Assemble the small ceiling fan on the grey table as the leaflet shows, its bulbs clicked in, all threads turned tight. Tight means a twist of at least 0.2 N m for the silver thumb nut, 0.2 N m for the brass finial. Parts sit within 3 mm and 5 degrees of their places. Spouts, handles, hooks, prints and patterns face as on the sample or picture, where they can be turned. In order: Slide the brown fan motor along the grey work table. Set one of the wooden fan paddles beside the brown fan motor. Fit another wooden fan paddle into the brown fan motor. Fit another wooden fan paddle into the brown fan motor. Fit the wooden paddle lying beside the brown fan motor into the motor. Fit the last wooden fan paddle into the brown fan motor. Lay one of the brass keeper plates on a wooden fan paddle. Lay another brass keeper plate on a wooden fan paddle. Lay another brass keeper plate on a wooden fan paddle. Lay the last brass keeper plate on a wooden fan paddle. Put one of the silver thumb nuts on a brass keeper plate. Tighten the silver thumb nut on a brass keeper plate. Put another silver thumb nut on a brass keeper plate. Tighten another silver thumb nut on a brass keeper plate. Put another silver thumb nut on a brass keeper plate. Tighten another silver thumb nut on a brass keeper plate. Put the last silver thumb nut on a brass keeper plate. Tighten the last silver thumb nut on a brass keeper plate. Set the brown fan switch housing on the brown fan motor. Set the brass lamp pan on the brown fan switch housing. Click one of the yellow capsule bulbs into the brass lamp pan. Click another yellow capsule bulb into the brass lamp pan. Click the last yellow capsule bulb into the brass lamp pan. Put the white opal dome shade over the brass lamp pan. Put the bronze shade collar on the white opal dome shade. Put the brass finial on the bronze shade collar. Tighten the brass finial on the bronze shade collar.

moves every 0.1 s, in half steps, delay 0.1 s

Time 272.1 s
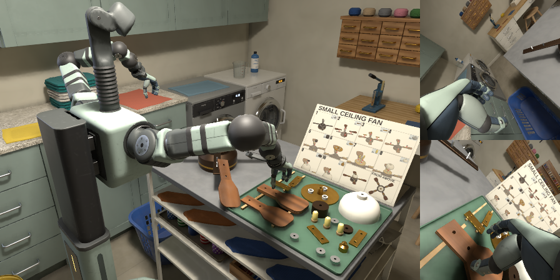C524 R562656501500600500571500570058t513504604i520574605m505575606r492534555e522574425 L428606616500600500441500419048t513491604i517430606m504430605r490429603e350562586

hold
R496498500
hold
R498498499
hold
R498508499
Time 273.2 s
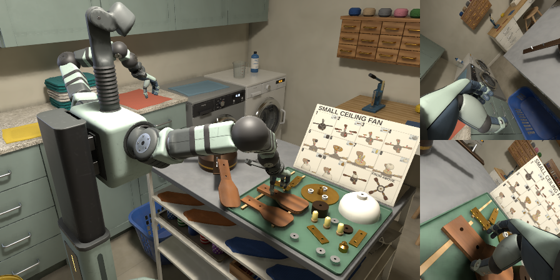C524 R561665501500600500571500571058t513504604i520574605m505575606r492534555e524577428 L428606616500600500441500419048t513491604i517430606m504430605r490429603e350562586

R498522499
R498508499
hold
hold
Rt500504500i500496500m500497500
Rt500506500i500494500m500495500
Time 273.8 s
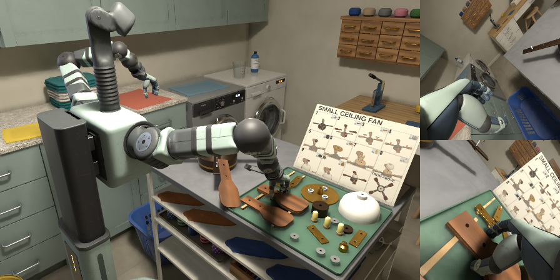C524 R561669501500600500571500571058t513504604i520574605m505575606r492534555e525579430 L428606616500600500441500419048t513491604i517430606m504430605r490429603e350562586

hold
Rt500505500i500495500m500495500
Rt500505500i500495500m500495500
Ri500495500m500495500
Rt500504500i500495500m501495499
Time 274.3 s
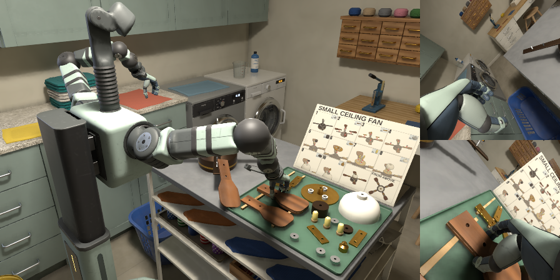C524 R561669501500600500571500571044t513511604i520567605m505568606r492534555e525579430 L428606616500600500441500419048t513491604i517430606m504430605r490429603e350562586

Rt500499500i499500500m501494500
Rt500503500i499499500m500498499
Rt501512499i499495500m500496499r500500499
Rt502522496i499491498m499493497r500500497
Rt502523495i499490498m500490497
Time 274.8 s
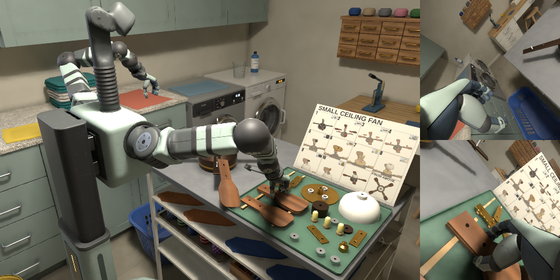C524 R561669501500600500571500571040t513512604i520565605m505565605r492534555e525579430 L428606616500600500441500419048t513491604i517430606m504430605r490429603e350562586

Rt501523495i499488498m500489497
Rt501522495r500500498
Rr500500498
Rm499489497r500500498
hold
R499492502r500500498
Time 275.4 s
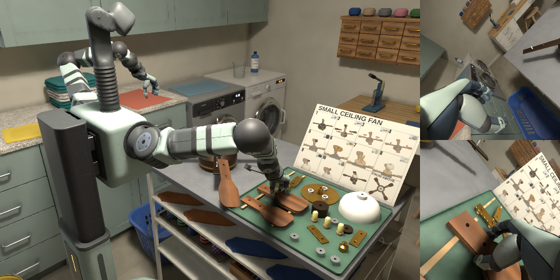C524 R561669501500600500571500571039t513513604i520564605m506565605r492534551e525579430 L428606616500600500441500419048t513491604i517430606m504430605r490429603e350562586

R497482505
R495468523499494497500
R492456550499484497500r500501498
R492448573499476497500
R489444588499474497500
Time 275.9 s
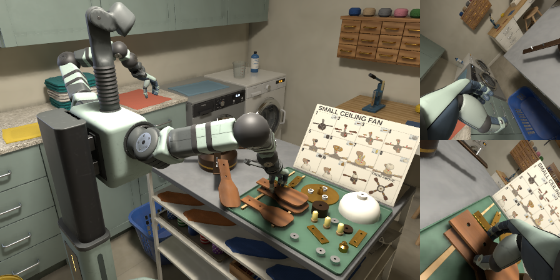C524 R561664507501600500567499574039t513513604i520564605m505564605r492534548e525575433 L428606616500600500441500419048t513491604i517430606m504430605r490429603e350562586

R488442590499474497500
R487440591499472497500r500501500
R488440590499472497500
R488442590499472497500
R488442590499474497500e494482570
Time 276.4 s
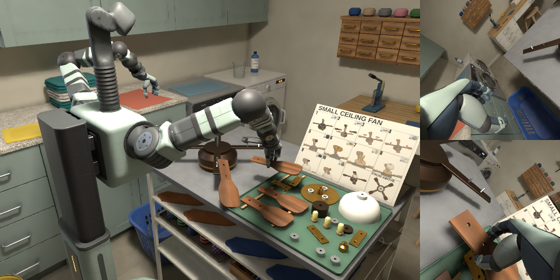C524 R558649530503600499547499588039t513513604i520564605m505564605r492536547e525565451 L428606616500600500441500419048t513491604i517430606m504430605r490429603e350562586

R488442590499474497500e491486570
R488442590499472497500e486488574
R488442590499472494500e482492576
R487442589500472496500
R488446587499472497500
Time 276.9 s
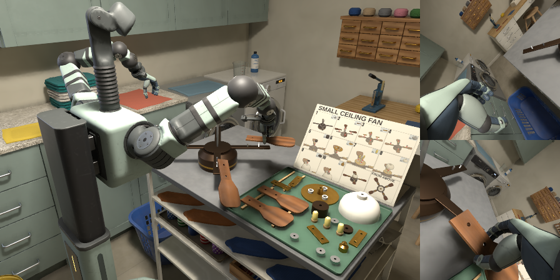C524 R555634555506600499523499597039t513513604i520564605m505564605r492536547e521561469 L428606616500600500441500419048t513491604i517430606m504430605r490429603e350562586

R491468570499474497500
R494504543500478496500
R497524517501484498500
R501516503501492498500
hold
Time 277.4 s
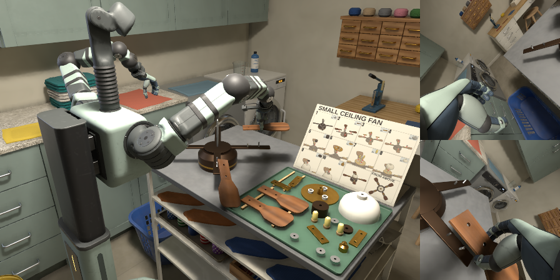C524 R553630571508600500502500600039t513513604i520564605m505564605r492536547e519564484 L428606617500600500441500419048t513491604i517430606m504430605r490429603e350562586

hold
hold
hold
hold
R502498494
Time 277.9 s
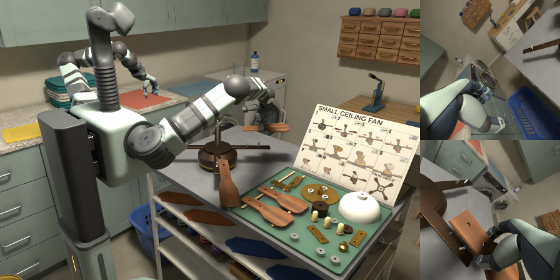C524 R553631571508600500501499600039t513513604i520564605m505564605r492536547e519564484 L428606616500600500441500419048t513491604i517430606m504430605r490429603e350562586

hold
hold
hold
R498516499499500502500
R497534501498500503500
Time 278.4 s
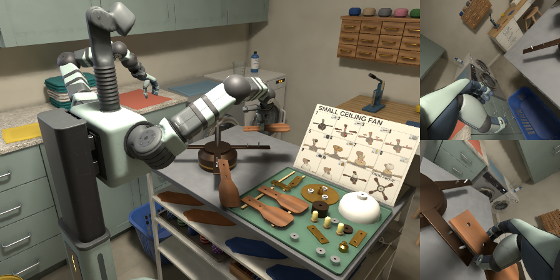C524 R553631570508600500501499600039t513513604i520564605m505564605r492536547e519564483 L428606616500600500441500419048t513491604i517430606m504430605r490429603e350562586

R496552502497500505500
R498558503498500506500
R497552501
R498534499499500502500
R499516497
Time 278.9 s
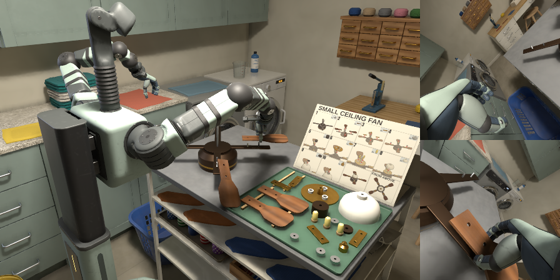C524 R553644571504600499501501600039t513513604i520564605m505564605r492536547e521571487 L428606617500600500441500419048t513491604i517430606m504430605r490429603e350562586

hold
hold
hold
hold
R498500499
R497506498
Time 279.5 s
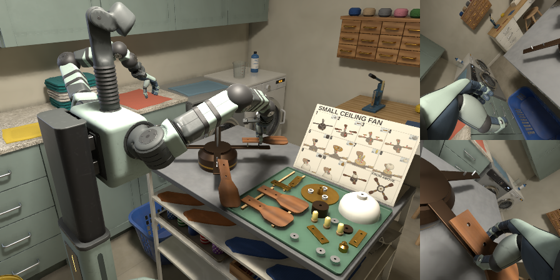C524 R553645571504600498501502600039t513513604i520564605m505564605r492536547e521572487 L428606617500600500441500419048t513491604i517430606m504430605r490429603e350562586

R498512496
hold
R499504497
hold
R499498497
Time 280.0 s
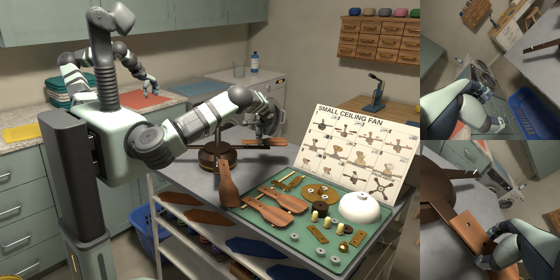C524 R552648571504600498501502600039t513513604i520564605m505564605r492536547e521573488 L428606616500600500441500419048t513491604i517430606m504430605r490429603e350562586

hold
Ri500488498m500490498
R499504497
R499512497
R499516497
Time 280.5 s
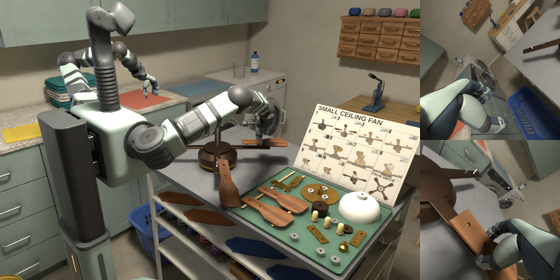C524 R552648571504600498501502600039t512513604i521564605m505565606r492536547e522573488 L428606616500600500441500419048t513491604i517430606m504430605r490429603e350562586

hold
hold
hold
hold
hold
R498500496
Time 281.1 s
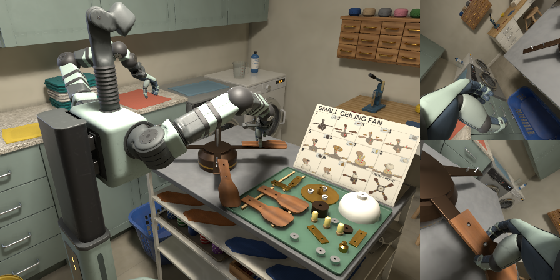C524 R552650571504600498501502600039t512513604i521564605m506565606r492536547e522574488 L428606616500600500441500419048t513491604i517430606m504430605r490429603e350562586

R499502497
hold
hold
hold
R498474496
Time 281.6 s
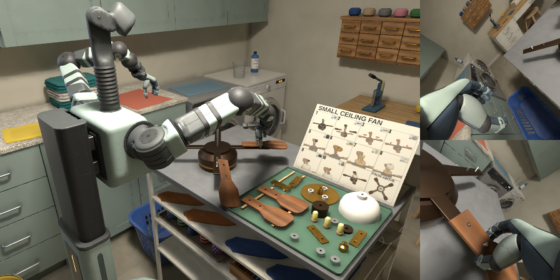C524 R553650571504600498501502600039t512513604i521564605m506565606r492536547e522574488 L428606617500600500441500419048t513491604i517430606m504430605r490429603e350562586

R498450496t503522495m499489497
R499432497
R499428497
R499430497
R499440497
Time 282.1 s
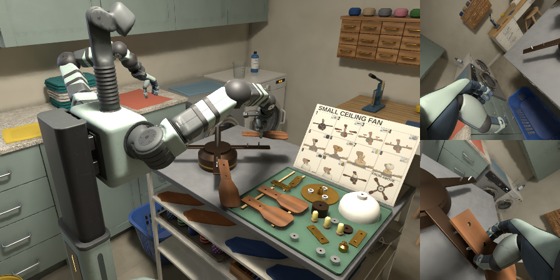C524 R553636571504600498501502600039t513513604i521564605m505565606r492536547e520568487 L428606616500600500441500419048t513491604i517430606m504430605r490429603e350562586

R499464497
R499486497
hold
hold
R499516497503500499500
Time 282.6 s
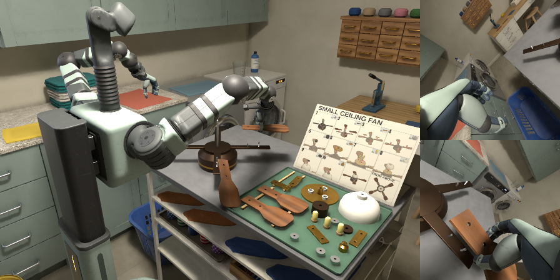C524 R553631571504600498501502600039t513513604i521564605m505565606r492536547e518565486 L428606617500600500441500419048t513491604i517430606m504430605r490429603e350562586

R499534497
R499552497502500497500
R501558498
R499550497499498497500
R500534496
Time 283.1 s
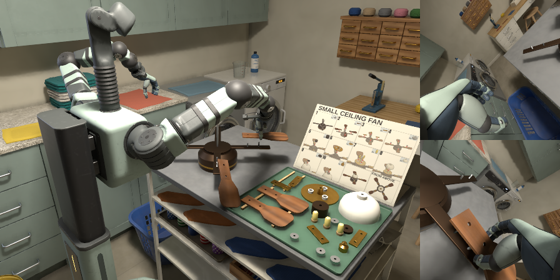C524 R553642571505600499501501600039t513513604i521564605m505565606r492536547e520569486 L428606616500600500441500419048t513491604i517430606m504430605r490429603e350562586

R498516496501500498500
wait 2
R499498497
hold
R499500497
R498502499
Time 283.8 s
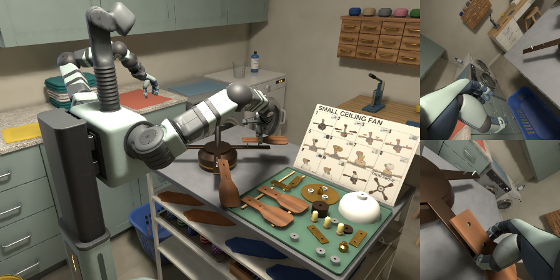C524 R553645571506600499501501600039t513513604i521564605m505565606r492536547e521571487 L428606616500600500441500419048t513491604i517430606m504430605r490429603e350562586

R497508498e505512503
R498512496e506514502
R500508496e502510504
Re501506506
hold
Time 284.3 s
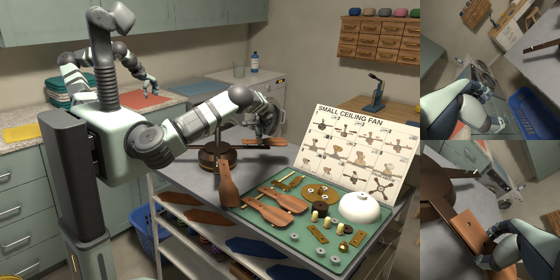C524 R553647571506600499501501600039t513513604i521564605m505565606r492536547e522572487 L428606616500600500441500419048t513491604i517430606m504430605r490429603e350562586

hold
R498508496
R499516497
R499514497
hold
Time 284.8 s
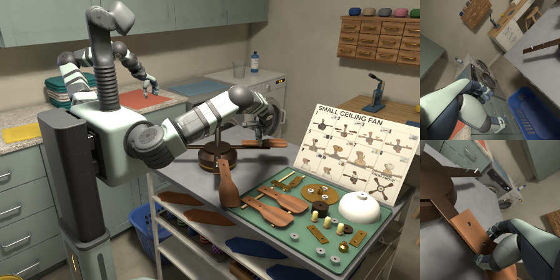C524 R553649571506600499501501600039t513513604i521564605m505565606r492536547e522573487 L428606616500600500441500419048t513491604i517430606m504430605r490429603e350562586

Ri498487497
hold
hold
hold
R499506497
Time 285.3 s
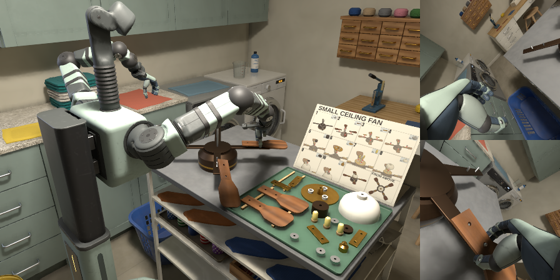C524 R552650571506600499501501600039t513513604i520564605m505564606r492536547e522574487 L428606616500600500441500419048t513491604i517430606m504430605r490429603e350562586

R499514497t501517497i499491499m500492499
R499512497t500506500i500497500m500497500
R499504497t500499500i500501500m500501500
hold
Ri500501500
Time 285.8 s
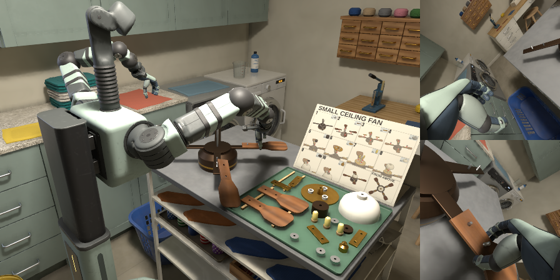C524 R553652571506600499501501600041t513512605i520565605m505565606r492536547e522575488 L428606617500600500441500419048t513491604i517430606m504430605r490429603e350562586

Rt500499500i500501500m500501500
Rt500498500i500503500m500503500
Rt500494500i500507500m500507500r500499502
Rt500494500i500507500m500507499r500499504
Rr500498505
Rt500498500r500499505
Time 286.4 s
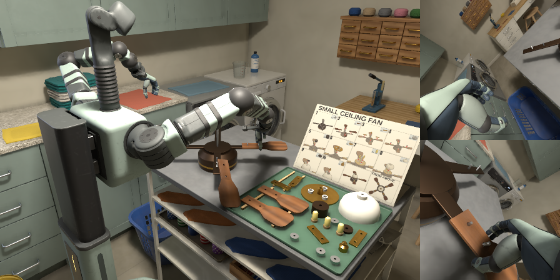C524 R553652571506600499501501600053t513506605i520572605m505572606r492535549e522575488 L428606617500600500441500419048t513491604i517430606m504430605r490429603e350562586

Rr500499504
R499496497r500500503
R499478497
R498456496500502500500i500501500m500501500
R499438490500508500500
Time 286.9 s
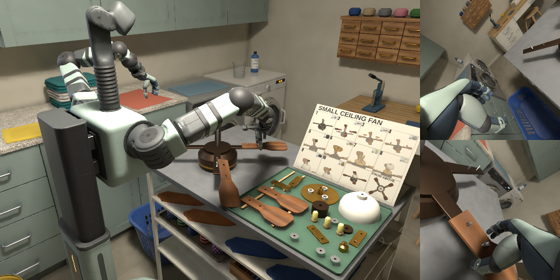C524 R553650571506600499501500600057t513504605i520574605m505574605r492534555e522574487 L428606617500600500441500419048t513491604i517430606m504430605r490429603e350562586

R501434477500516500500
R505462444501522503500
R510498409501526503500
R515520391501530503500e520490409
R514520388502530504500
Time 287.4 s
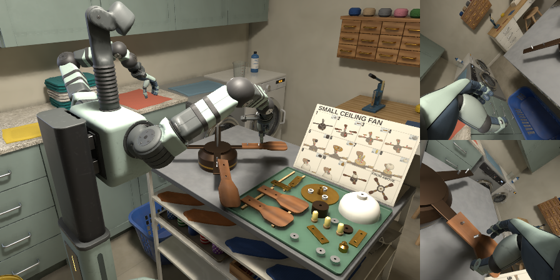C524 R554640561505600499516501599058t513504605i520574605m505574605r492534555e522564476 L428606617500600500441500419048t513491604i517430606m504430605r490429603e350562586

R511520389502530504500
R509520392501528503500
R509520392501528503500
R511520393501530503500
R512520392501530503500
